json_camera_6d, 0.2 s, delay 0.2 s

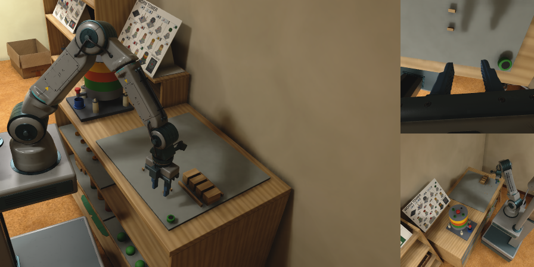R -135 189 1208, -11 81 57, 78 42 -46, 42. Camera 942, 11 -82 -57
{"arm": {"position": [-0.135, 0.189, 1.208], "rotation": [0.613, -0.394, 0.685, 0.783, 0.425, -0.455], "gripper": 0.042}}

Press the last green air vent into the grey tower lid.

{"arm": {"position": [-0.097, 0.257, 1.169], "rotation": [0.622, -0.391, 0.679, 0.776, 0.421, -0.469], "gripper": 0.042}}
